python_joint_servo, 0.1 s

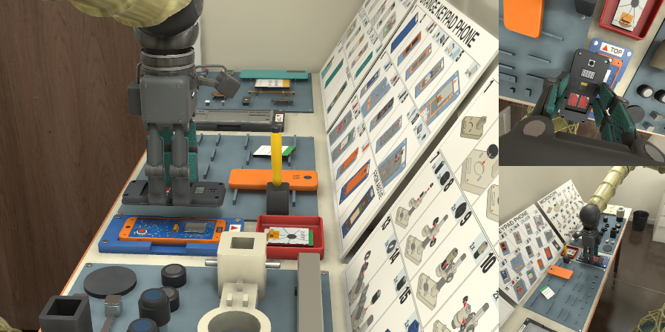R joints 97 42 68 124 -96 -73 82, 576 -101 60, 0 0 -100, -1 -100 0, 52. Torso joints 680. Base. Camera 726 -852 404, -6 92 -39, 100 7 0
arm.servo_j([1.692, 0.740, 1.180, 2.168, -1.668, -1.268, 1.433])
arm.gripper.move(0.052)
torso.move(0.680)
base.move(0.000, 0.000, 0.000)

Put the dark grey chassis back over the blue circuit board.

arm.servo_j([1.695, 0.784, 1.162, 2.172, -1.678, -1.266, 1.394])
arm.gripper.move(0.042)
torso.move(0.678)
